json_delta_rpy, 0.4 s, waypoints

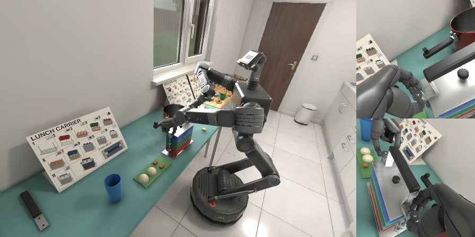R 371 61 191, -1 17 -99, 97 23 3, 18, tips 15 29 124, 23 62 124, 6 63 124, -10 40 65, -21 39 59. L 473 254 189, -5 -17 -98, -89 45 -3, 18, tips 15 -30 125, 24 -64 126, 6 -64 125, -9 -40 64, -21 -39 58. Base. Camera 363 1037 764, 8 -85 -51, -99 -14 9

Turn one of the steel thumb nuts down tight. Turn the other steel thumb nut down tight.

{"right": {"position": {"x": 1.7, "y": -1.0, "z": 0.6}, "rotation": {"roll": 0.4, "pitch": -0.1, "yaw": -21.5}, "grip": 0.00, "thumb": {"thumb_x": 4.1, "thumb_y": 32.2, "thumb_z": -14.3}, "index": {"index_x": -1.6, "index_y": -12.5, "index_z": -4.6}, "middle": {"middle_x": -0.9, "middle_y": -15.7, "middle_z": -8.0}, "ring": {"ring_x": 0.0, "ring_y": 0.0, "ring_z": -4.3}, "little": {"little_x": 1.1, "little_y": 1.0, "little_z": -4.3}}, "left": {"position": {"x": 2.1, "y": -0.3, "z": 0.5}, "rotation": {"roll": -0.1, "pitch": -0.5, "yaw": -21.3}, "grip": 0.03, "thumb": {"thumb_x": 0.1, "thumb_y": -11.0, "thumb_z": -4.0}, "index": {"index_x": -1.2, "index_y": 6.8, "index_z": -2.1}, "middle": {"middle_x": 0.0, "middle_y": 2.9, "middle_z": -1.1}, "ring": {"ring_x": 0.0, "ring_y": 0.1, "ring_z": -4.2}, "little": {"little_x": 1.0, "little_y": -1.0, "little_z": -3.0}}, "base": {"forward": 0.0, "left": -0.6, "turn_left": 0.0}}
